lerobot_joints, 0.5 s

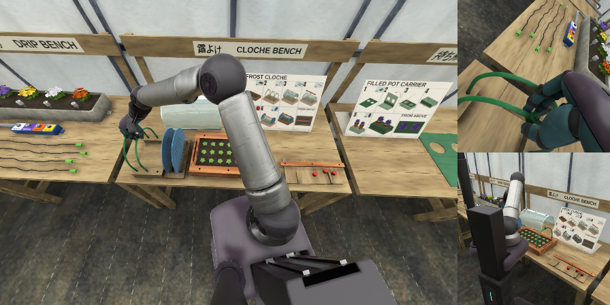R joints -19 48 28 76 7 31 -47, 517 440 191, 0 0 -100, 24 97 0, 9, tips 15 33 125, 24 57 125, 6 58 125, -10 40 61, -21 40 55. Torso joints 737. Base. Camera 9 141 787, 50 -11 -86, -21 -98 0
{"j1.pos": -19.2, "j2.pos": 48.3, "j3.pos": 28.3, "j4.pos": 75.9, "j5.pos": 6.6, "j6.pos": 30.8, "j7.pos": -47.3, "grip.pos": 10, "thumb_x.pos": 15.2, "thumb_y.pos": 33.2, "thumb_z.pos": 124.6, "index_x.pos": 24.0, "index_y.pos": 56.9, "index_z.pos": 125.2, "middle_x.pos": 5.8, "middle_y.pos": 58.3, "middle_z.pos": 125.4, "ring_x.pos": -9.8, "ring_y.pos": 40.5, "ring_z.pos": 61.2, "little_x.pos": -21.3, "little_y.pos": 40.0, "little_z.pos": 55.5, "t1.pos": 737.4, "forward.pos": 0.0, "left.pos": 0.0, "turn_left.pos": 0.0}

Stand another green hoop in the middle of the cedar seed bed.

{"j1.pos": -18.9, "j2.pos": 42.3, "j3.pos": 28.4, "j4.pos": 73.6, "j5.pos": 6.9, "j6.pos": 38.3, "j7.pos": -44.5, "grip.pos": 0, "thumb_x.pos": 15.1, "thumb_y.pos": 38.2, "thumb_z.pos": 123.5, "index_x.pos": 23.0, "index_y.pos": 55.1, "index_z.pos": 125.1, "middle_x.pos": 6.6, "middle_y.pos": 56.3, "middle_z.pos": 124.6, "ring_x.pos": -10.0, "ring_y.pos": 40.5, "ring_z.pos": 61.0, "little_x.pos": -20.9, "little_y.pos": 40.1, "little_z.pos": 55.4, "t1.pos": 737.4, "forward.pos": 0.0, "left.pos": 0.0, "turn_left.pos": 0.0}
